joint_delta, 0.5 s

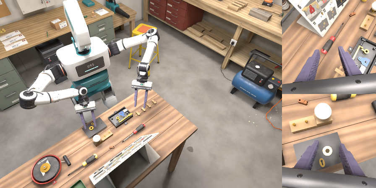R joints 111 38 -118 137 -116 83 120, 408 -182 948, 47 -17 -87, -32 -95 1, 56. L joints 127 52 -122 111 -76 46 9, 529 152 1062, 41 -40 -82, -70 -72 0, 51. Torso joints 376. Base. Camera 1171 -279 2103, -53 36 -77, 56 83 0

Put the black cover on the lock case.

R455474465486439492538500 L499500499501499499500500 T501 B500500500
